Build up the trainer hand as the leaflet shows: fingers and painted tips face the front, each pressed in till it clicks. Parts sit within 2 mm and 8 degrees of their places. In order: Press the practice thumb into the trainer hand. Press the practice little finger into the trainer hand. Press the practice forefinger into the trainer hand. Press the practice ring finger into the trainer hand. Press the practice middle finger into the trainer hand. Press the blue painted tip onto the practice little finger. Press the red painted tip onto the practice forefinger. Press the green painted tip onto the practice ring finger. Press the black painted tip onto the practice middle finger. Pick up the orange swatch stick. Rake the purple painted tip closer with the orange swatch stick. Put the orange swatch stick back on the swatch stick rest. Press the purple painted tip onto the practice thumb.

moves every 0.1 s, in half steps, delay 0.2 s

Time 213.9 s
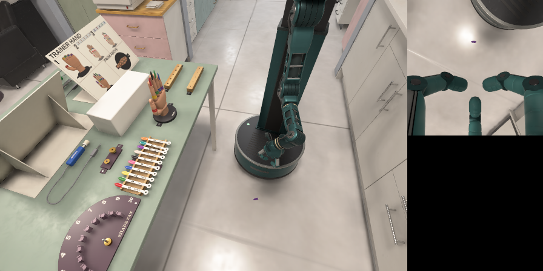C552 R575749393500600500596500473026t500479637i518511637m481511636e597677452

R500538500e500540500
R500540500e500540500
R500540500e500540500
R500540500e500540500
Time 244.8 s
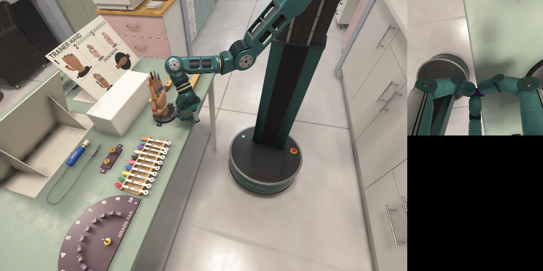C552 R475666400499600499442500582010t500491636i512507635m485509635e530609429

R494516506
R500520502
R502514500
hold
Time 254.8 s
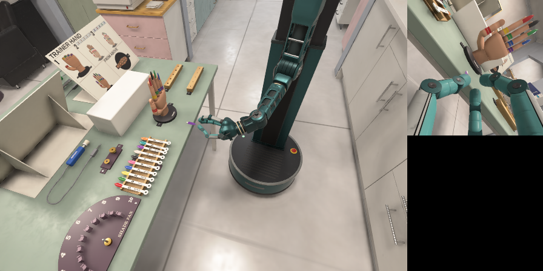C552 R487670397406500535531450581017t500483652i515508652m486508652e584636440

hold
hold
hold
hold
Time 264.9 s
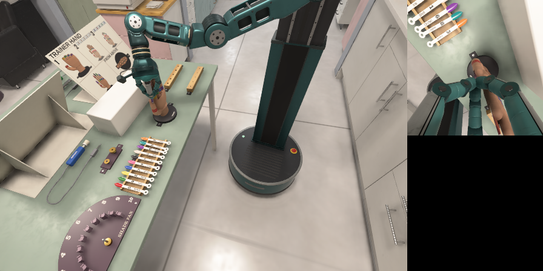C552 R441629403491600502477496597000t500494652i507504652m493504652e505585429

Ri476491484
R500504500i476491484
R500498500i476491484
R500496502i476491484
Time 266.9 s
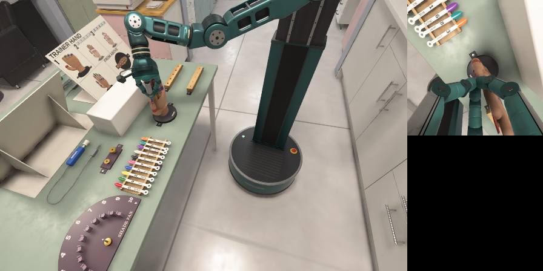C552 R441629403491600502477496597000t500495652i507504652m494503652e505585429

Rt501516490i476492484
Rt501516491i476492484
Rt501516491i476492484
R500500498t501516491i476492484
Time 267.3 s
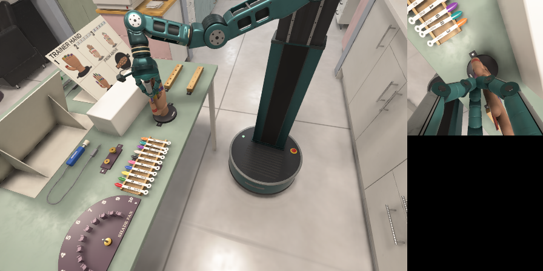C552 R441628404491600502477496597000t500495652i507504652m494503652e505585429

R500504498t501516490i476492483
R500506500t501516490i476492484
R500506500t501516490i476492484
R500506500t501516490i476492484
R500508500t501516490i476492484
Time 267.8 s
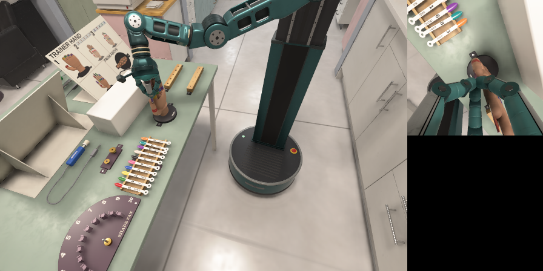C552 R441629403491600502477496597000t500495652i507504652m494503651e505585429

R500510500t501516490i476492484
Rt501516490i476492484
Rt501516490i476492484
Rt501516490i476492484
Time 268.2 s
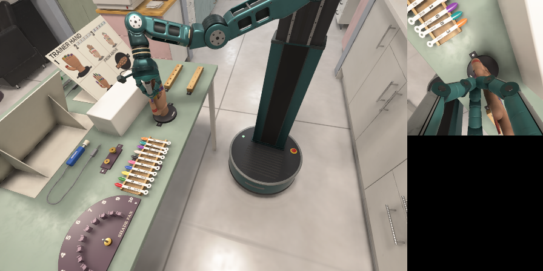C552 R441629403491600502477496597000t500494652i507504652m494504652e505586429

Rt501516490i476492484
R498508502502500502500t501516490i476492484
R496508502504500506500t501516491i476492485
R496512500504500510500t501516491i476492485
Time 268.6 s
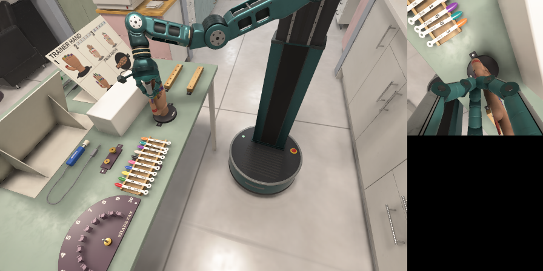C552 R441629403491600502477496597000t500494652i507504652m494504652e505586429

R496516500504500512500t501516491i476492484
R498518500506500512500t501516491i476492484
R500520500504500510500t501516491i476492484
R498522502502500506500t501516491i476492484
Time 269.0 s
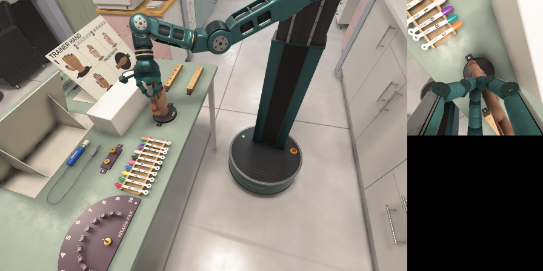C552 R440630403482598504477491597000t500494652i508504652m494504652e507590428

R496516500502500504500t501516491i476492484
Rt501516491i475492484
Rt501516491i475492484
Rt501516491i475492484
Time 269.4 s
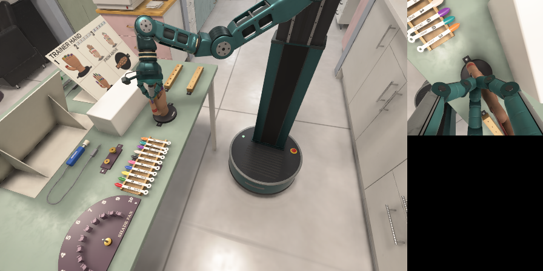C552 R440631403477597506478489597000t500495652i508504652m494504652e510595428

R496510502t501516491i475492484
R496502502t501516491i475492484
R496498502t501516491i475492484
R496496502t501516491i475492484
R498494502t501516491i475492484
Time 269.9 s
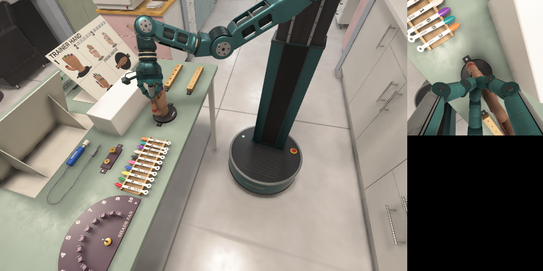C552 R440631403478597506478489597000t500494652i508504653m493504652e510595428

Rt501516491i474492483
Rt501516491i475492483
Rt501516491i475492483
Rt501516491i475492483
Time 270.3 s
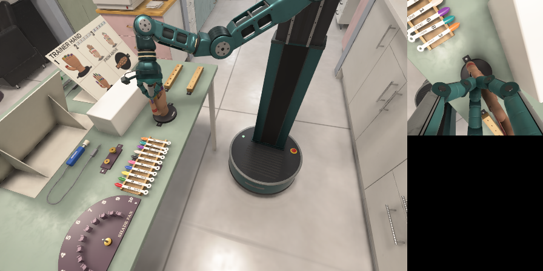C552 R440630403479597506478489597000t500494652i508504653m493504652e510595428

Rt501508496i486496493m510494494
R498498500t500500499i499500500m501500500
Rt500499500i501500500m499500500
R500500500500500500500t500499500i501501500m499501500
Rt500498500i501501499m498501500
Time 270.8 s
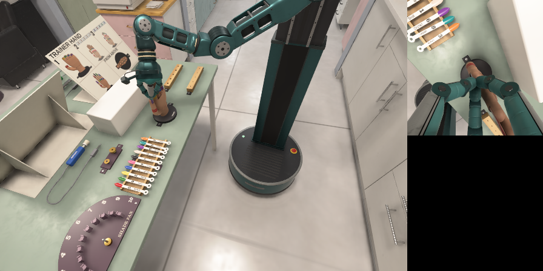C552 R440630403478597506478489597000t500493652i508505653m493504652e510595428

Rt500497500i502501499m498501500
R500494500t500491500i506503499m494504500
R502482500500502502500t500491500i505503500m495503500
R510466488500506504500t500494500
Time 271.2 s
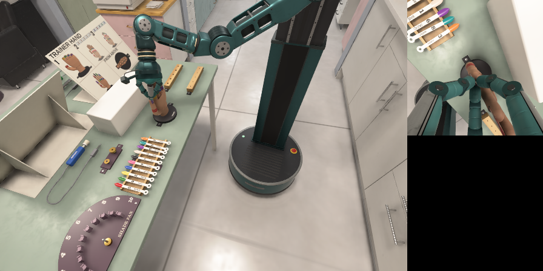C552 R440630403478597506478489597005t500490652i510506653m491505652e509595428

R525456473500512506500m498501500
R540452454498518510500
R557454436495522516500
R567462427495524516500
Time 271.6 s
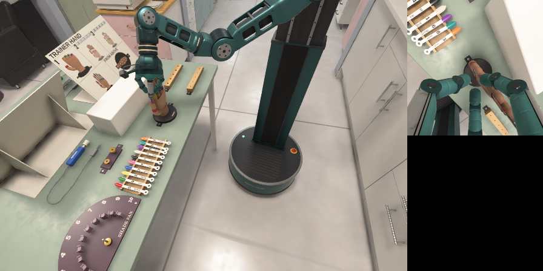C552 R443622400475596507485489598017t500483653i515509653m486508652e511596426

R569472425495524516500
R561480428497520514500
R550486440498516512500
R538490455498512510500
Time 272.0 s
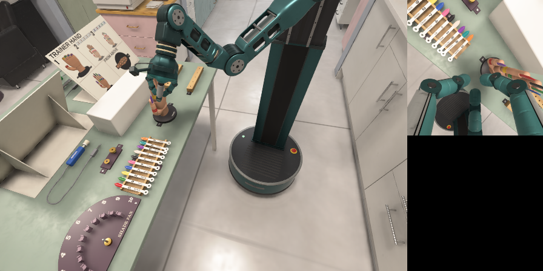C552 R458614382463593510505491600017t500483653i515509653m486508652e522607412

R527496471500508506500
R515498483500506502500
R506498492
hold
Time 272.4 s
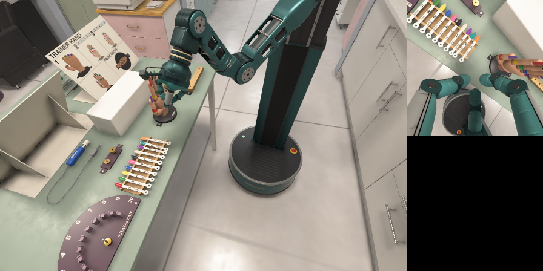C552 R464612375459591512512493599017t500483653i515509653m486508652e526609407

hold
hold
hold
hold
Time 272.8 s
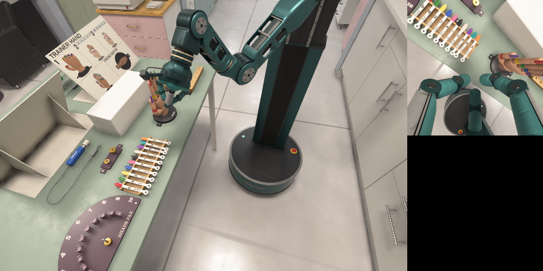C552 R465612374459591512513493599017t500483653i515509653m486508652e527609407

hold
hold
hold
hold
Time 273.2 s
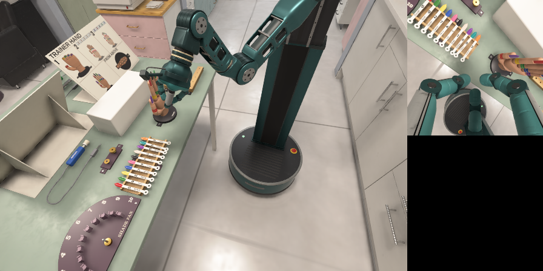C552 R465612374459591512513493599017t500483653i515509653m486508652e527609407

done
